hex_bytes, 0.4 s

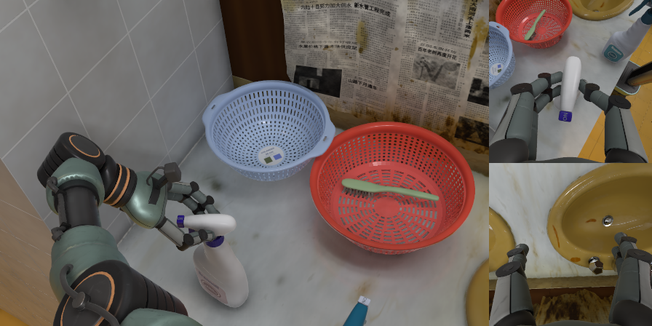R 699 769 207, 0 100 0, -87 0 50, 126, tips 0 -75 146, 12 74 147, -12 74 147. L -148 757 508, 67 74 3, 3 0 -100, 18, tips 0 18 145, 12 -17 146, -12 -16 146. Camera 982, -9 77 64, 99 11 0

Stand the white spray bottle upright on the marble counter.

8008008008008008000008008008008008008008008008007FC7FF804800800800D108009448848006F685D8006FC85E
